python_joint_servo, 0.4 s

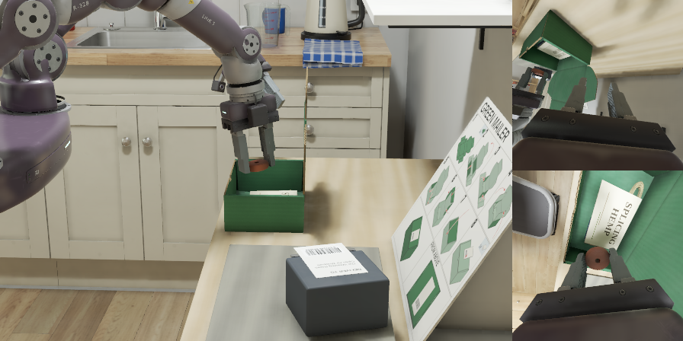R joints -40 47 15 62 -6 50 103, 486 144 918, 13 0 -99, 85 51 11, 42. L joints 50 43 17 75 -121 -66 49, 496 435 966, 56 -55 -62, 70 72 0, 40. Torso joints 690. Base. Camera 592 -1374 1380, -7 95 -30, 100 7 -1
right.servo_j([-0.697, 0.820, 0.268, 1.084, -0.113, 0.869, 1.803])
right.gripper.move(0.042)
left.servo_j([0.869, 0.759, 0.300, 1.311, -2.111, -1.150, 0.863])
left.gripper.move(0.040)
torso.move(0.690)
base.move(0.000, 0.000, 0.000)

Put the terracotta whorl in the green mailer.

right.servo_j([-0.717, 1.002, 0.266, 0.961, -0.127, 0.795, 1.839])
right.gripper.move(0.033)
left.servo_j([0.870, 0.758, 0.300, 1.312, -2.111, -1.152, 0.862])
